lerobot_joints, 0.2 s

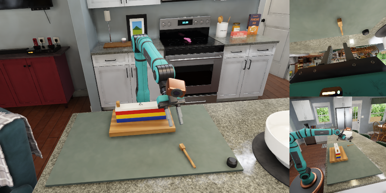R joints -27 -2 99 0 38 -1, 711 333 135, 63 32 -71, -47 88 -1, 35. Base. Camera 1345 391 610, -84 -25 -48, -25 97 -5
{"j1.pos": -27.2, "j2.pos": -2.4, "j3.pos": 99.2, "j4.pos": -0.1, "j5.pos": 38.0, "j6.pos": -1.1, "grip.pos": 32, "forward.pos": 0.0, "left.pos": 0.0, "turn_left.pos": 0.0}

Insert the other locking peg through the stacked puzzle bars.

{"j1.pos": -28.4, "j2.pos": 1.1, "j3.pos": 99.7, "j4.pos": 1.8, "j5.pos": 38.6, "j6.pos": -3.2, "grip.pos": 32, "forward.pos": -0.1, "left.pos": -0.1, "turn_left.pos": 0.0}
